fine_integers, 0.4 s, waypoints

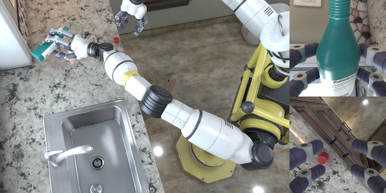R 912 -197 906, 14 3 -99, -99 3 -14, 57, tips 30 -41 234, 29 41 235, -29 40 235, -29 -41 235. L 1245 158 958, 98 15 -13, -12 -6 -99, 70, tips 30 50 234, 29 -46 233, -29 -48 233, -29 52 235. Camera 443 820 2199, 12 -42 -90, -91 -41 7
91212,-19682,90620,-21002,21669,-1109,5669,2958,-4109,23441,2948,4120,23480,-2948,4048,23452,-2948,-4089,23488,124495,15807,95817,-14069,11628,-10680,6964,2966,4952,23418,2948,-4572,23338,-2948,-4842,23339,-2948,5194,23472

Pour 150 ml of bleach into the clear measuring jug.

91168,-19714,90663,-20999,21666,-1113,5647,2958,-4119,23440,2948,4143,23485,-2948,4055,23451,-2948,-4035,23447,124494,15812,96214,-13709,11676,-10499,5497,2952,1999,22672,2948,-961,22243,-2948,-923,22239,-2948,1020,22313
